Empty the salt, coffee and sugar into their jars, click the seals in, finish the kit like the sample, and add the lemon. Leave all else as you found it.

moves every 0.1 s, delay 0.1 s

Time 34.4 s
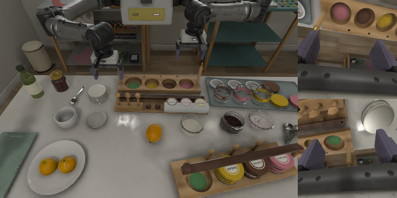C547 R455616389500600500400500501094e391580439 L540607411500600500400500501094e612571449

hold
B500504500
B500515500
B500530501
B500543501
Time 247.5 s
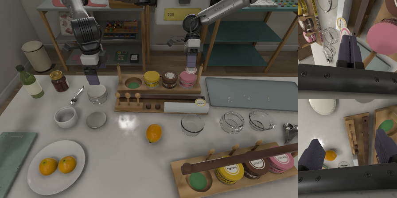C547 R446608382500600500505500600094e419554459 L544617410498574433502567574000e613537436

L502531514
L501538506500500500500
L500532503505500500500e494520492
L500522503512500500500
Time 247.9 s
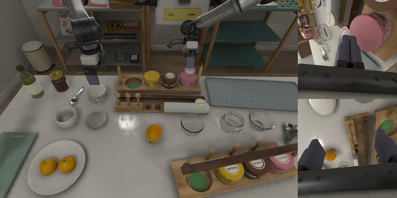C547 R446608382500600500505500600094e419554459 L545629418499571429501571571000e608546432

L501514503522500499500
L501510503531500499500
L500506502535500499500
L499505502536500500500
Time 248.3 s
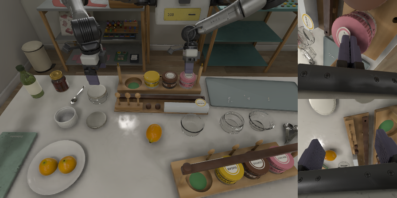C547 R446608382500600500505500600094e419554459 L546636419500589454502546589000e612548432

R499500500 L499505502533500500500
L500505502527500500500
L500505503517500500500
L500506502508500500500
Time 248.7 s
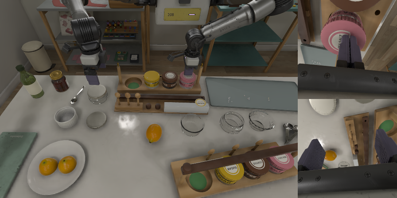C547 R446608381500600500505500600094e419554459 L545638419500600500501500600000e618555430

hold
hold
L501506502
hold
hold
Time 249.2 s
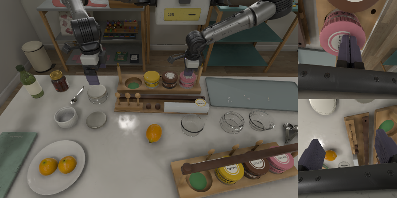C547 R446608381500600500505500600094e419554459 L545638419499600507501493600000e618557430

hold
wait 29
L501502502496500499500
L500499501493500500514
L500499501495501500500
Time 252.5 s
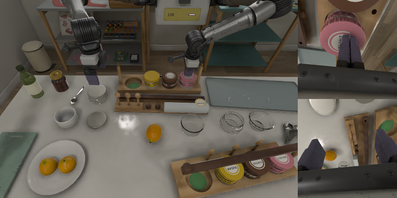C547 R446608381500600500505500600094e419554459 L545638420500600503501497600000e618557430

hold
hold
L500499500
hold
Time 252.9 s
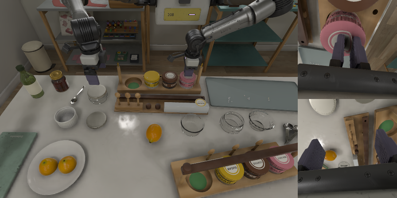C547 R446608382500600500505500600094e419554459 L545638420499600500502500600014e618556430

L500499500500500500508
L500495500
L500491499
L500487498e500489503
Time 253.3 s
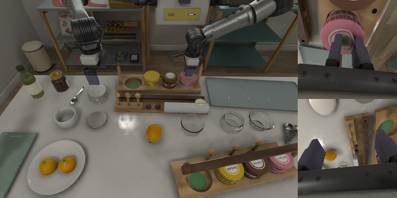C547 R446608382500600500505500600094e419554459 L545636420499600500502500600022e618555431

L500486497
L500490496
L500498495
L500509496
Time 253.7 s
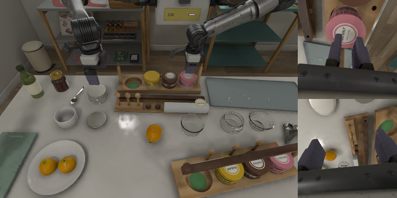C547 R446608382500600500505500600094e419554459 L545631418499600500502500600022e619551432

L500516498
L500517500
L500514501
L500510501
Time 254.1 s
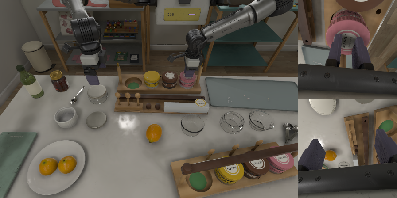C547 R446608382500600500505500600094e419554459 L545637418500600500502500600022e618555430

L500507500
L500508501
hold
L500508501500500500500
hold
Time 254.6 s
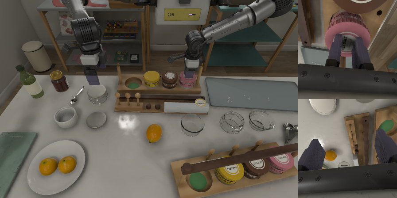C547 R446608381500600500505500600094e419554459 L545638418500600500502500600022e618556430

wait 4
L501502500
L501494499499500500500
L502479493497500500500e505483505
L504466485494500501520
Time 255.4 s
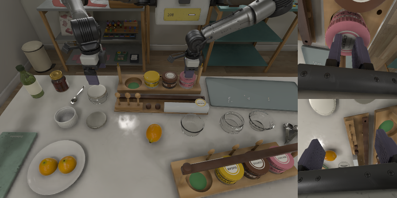C547 R446608382500600500505500600094e419554459 L545636417500600499502501600022e618555430

L508466474489500501500
L511475466484500500500
L512494459481501500500e505491504
L512513456480501501500e501503499
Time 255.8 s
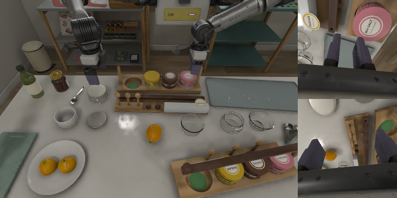C547 R446608382500600500505500600094e419554459 L549624405499598480502520598030e622547434

L512528458481501501500e499514495
L511533463482501500500
L508528473486501500500
L505520483491500501500
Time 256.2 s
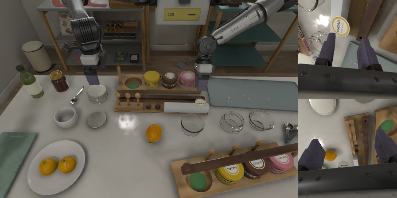C547 R446608382500600500505500600094e419554459 L554635388498589455504545589042e621551432

L503510491
L501504497499500500500
hold
hold
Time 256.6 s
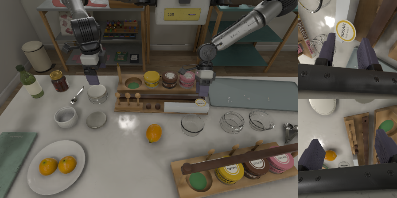C547 R446608382500600500505500600094e419554459 L555639384498587450503550587042e621555431

hold
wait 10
L500506496
L499512492e501514497
L499516490e503523496
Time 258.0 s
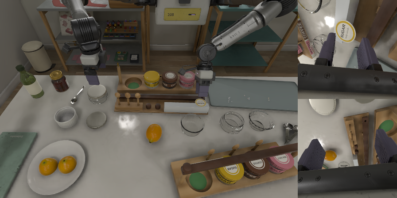C547 R446608382500600500505500600094e419554459 L555640384498587450503550587042e621556431

L499516490e499521496
L500514491e497515497
L499509494
L500505497
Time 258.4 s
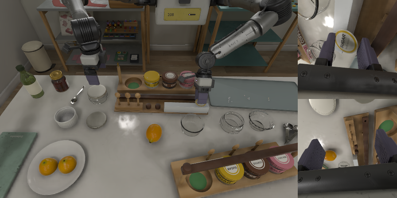C547 R446608382500600500505500600094e419554459 L555646380498587450503550587042e621564429

hold
hold
L500500501500500500488
hold
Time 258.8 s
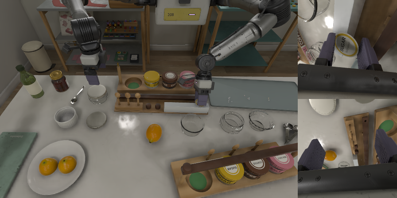C547 R446608382500600500505500600094e419554459 L555647379498587450503550587042e620565429

L500499500
hold
hold
hold
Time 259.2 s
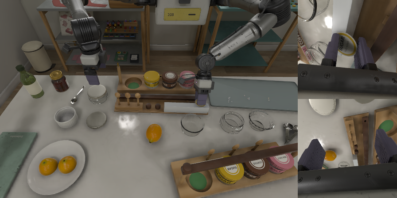C547 R446608382500600500505500600094e419554459 L555647379498587450503550587031e621565429

L500500499499500500487
L500499500
L500498502500500500486
L500497505
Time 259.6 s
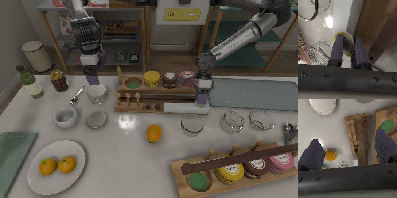C547 R446608381500600500505500600094e419554459 L555647379498586449503551586014e621565429

L500498506500500500491
L500497504500500500500
L500498503
hold
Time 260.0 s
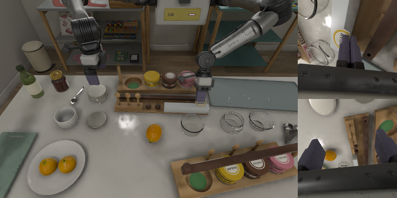C547 R446608382500600500505500600094e419554459 L555645381498586450503550586000e621564429

L500499501
hold
L500500500
hold
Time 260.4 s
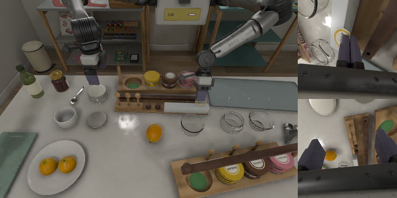C547 R446608382500600500505500600094e419554459 L555645381498586450503550586000e622563429

hold
hold
hold
hold
hold
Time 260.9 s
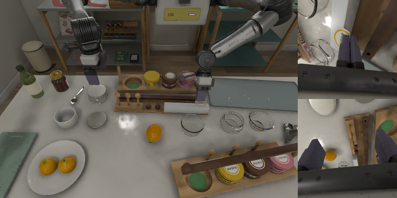C547 R446608382500600500505500600094e419554459 L555645381498586450503550586000e622563429

hold
hold
hold
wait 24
L500494500
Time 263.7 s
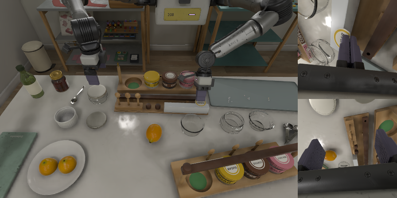C547 R446608382500600500505500600094e419554459 L555645381498586450503550586000e622563429

L500487500
L497476502
L491469506499500500500
L478471515497500500500e487479502
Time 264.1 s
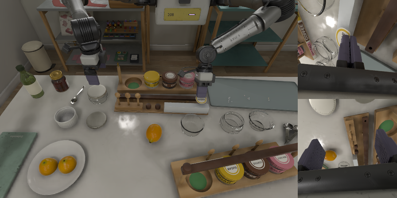C547 R446608382500600500505500600094e419554459 L554638382498586449503551586000e622560430

L466478523495499500500e474481500
L458482528494499500500
L455485530494500500500
L455489530494500500500
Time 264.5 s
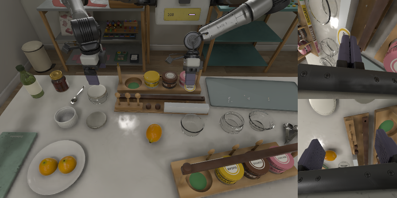C547 R446608382500600500505500600094e419554459 L539628392498582443503557582000e613552430

L454493530494499501500e455496501
R500500500 L454498531494499501500e452498503
L454502531494500500500
L454504531494500500500
